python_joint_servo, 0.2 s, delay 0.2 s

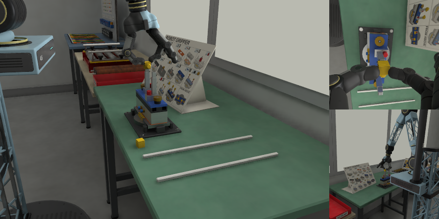R joints 2 13 -4 137 11 22 -26, 522 -38 221, 16 4 -99, 97 16 16, 14, tips 0 -20 158, 30 104 172, 0 17 160, -30 95 176. Torso joints 605. Base. Camera 371 -1009 423, 20 91 -36, 98 -21 1
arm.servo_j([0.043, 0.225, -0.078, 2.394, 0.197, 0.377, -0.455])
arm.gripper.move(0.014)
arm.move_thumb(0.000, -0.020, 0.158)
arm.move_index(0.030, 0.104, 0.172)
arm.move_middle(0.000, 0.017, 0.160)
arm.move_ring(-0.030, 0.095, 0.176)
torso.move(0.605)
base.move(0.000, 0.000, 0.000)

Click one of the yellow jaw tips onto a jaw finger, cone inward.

arm.servo_j([0.050, 0.244, -0.070, 2.398, 0.208, 0.355, -0.467])
arm.gripper.move(0.000)
arm.move_thumb(0.000, -0.004, 0.149)
arm.move_index(0.030, 0.105, 0.172)
arm.move_middle(0.000, -0.008, 0.144)
arm.move_ring(-0.030, 0.094, 0.176)
